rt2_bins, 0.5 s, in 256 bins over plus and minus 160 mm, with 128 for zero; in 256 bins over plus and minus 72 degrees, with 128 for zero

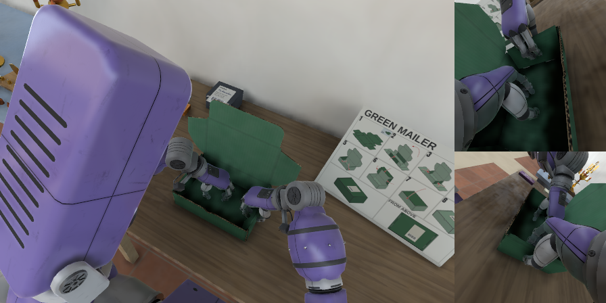R 471 -153 49, 2 -4 -100, 9 100 -3, 16, tips 16 32 123, 23 62 124, 6 64 123, -10 42 58. L 488 -16 17, 1 0 -100, -50 87 0, 34, tips 15 -22 124, 24 -70 125, 6 -71 125, -10 -40 65. Base. Camera 88 -220 788, 58 26 -77, 48 -88 6

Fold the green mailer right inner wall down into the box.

0 127 128 129 114 129 128 254 129 134 126 128 127 128 127 126 127 128 128 127 128 128 128 128 128 128 166 128 128 128 128 128 128 128 128 128 128 128 128 128 128 128
